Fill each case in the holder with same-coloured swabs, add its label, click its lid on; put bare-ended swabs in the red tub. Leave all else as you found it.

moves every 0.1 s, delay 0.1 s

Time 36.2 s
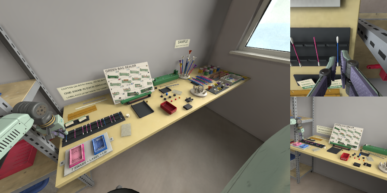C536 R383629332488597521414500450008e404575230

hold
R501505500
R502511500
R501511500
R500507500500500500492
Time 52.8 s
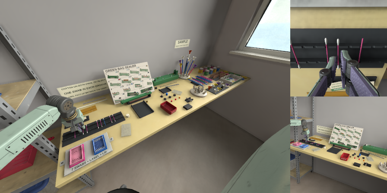C536 R402631343488597521413500450008e403574240

R500504500
hold
R500502501
hold
hold
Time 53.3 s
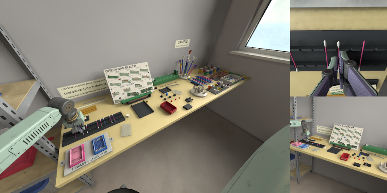C536 R402633343488597521413500450001e403575240

hold
R500500501
R500498501
R501492500
R502486495
R507486481
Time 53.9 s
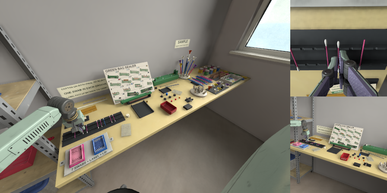C536 R402631343488597521413500450001e403574240

R512489467
R516494458
R518499453
R519501452
R518501455
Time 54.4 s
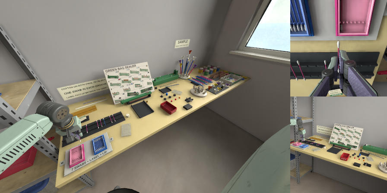C536 R409627325487597522413500450001e405571222

R515503464
R510505475e509506476
R505506487e504507488
R501505496
hold
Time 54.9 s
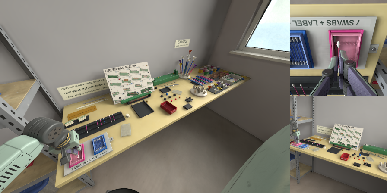C536 R416628309488597521413500450001e411573206

R500501500
hold
hold
R500503500
R501505499500500500510
R501504499500500500503
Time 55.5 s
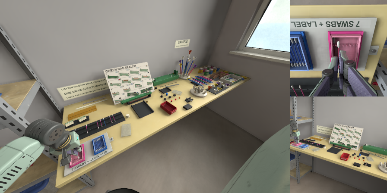C536 R416630308488597521413500450001e411574206

hold
R500500500
R500499500
R500496500
R499493501
